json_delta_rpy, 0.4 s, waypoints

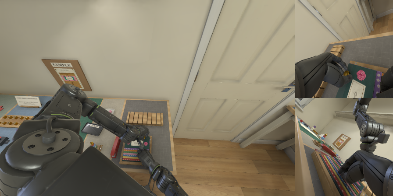R 271 205 38, 17 62 -76, 20 73 65, 0, tips 7 36 101, 17 36 103, 2 43 106, -11 41 102, -23 40 92. L 377 235 50, -1 0 -100, -99 10 1, 13, tips 19 -25 103, 20 -52 104, 2 -50 103, -8 -34 51, -18 -33 47. Base. Head 33 46. Camera 119 45 739, 58 38 -72, 54 -84 0

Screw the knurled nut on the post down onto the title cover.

{"right": {"position": {"x": 0.2, "y": -0.4, "z": -1.3}, "rotation": {"roll": -0.1, "pitch": 0.2, "yaw": -0.1}, "thumb": {"thumb_x": 1.0, "thumb_y": 1.0, "thumb_z": 0.0}, "index": {"index_x": 0.0, "index_y": -1.0, "index_z": 0.0}, "middle": {"middle_x": 1.0, "middle_y": -5.0, "middle_z": -2.0}, "ring": {"ring_x": 0.2, "ring_y": -0.8, "ring_z": -0.3}, "little": {"little_x": 0.1, "little_y": 0.0, "little_z": 0.0}}, "left": {"position": {"x": -0.4, "y": -0.1, "z": 0.4}, "rotation": {"roll": 0.0, "pitch": -0.5, "yaw": 18.7}, "grip": 0.00, "thumb": {"thumb_x": -0.9, "thumb_y": -36.8, "thumb_z": -19.4}, "index": {"index_x": -2.5, "index_y": 15.9, "index_z": -6.2}, "middle": {"middle_x": 2.1, "middle_y": 14.9, "middle_z": -7.5}, "ring": {"ring_x": 0.0, "ring_y": -0.4, "ring_z": 1.4}, "little": {"little_x": 0.9, "little_y": 0.0, "little_z": 0.3}}, "base": {"forward": 0.0, "left": 0.1, "turn_left": 0.0}}
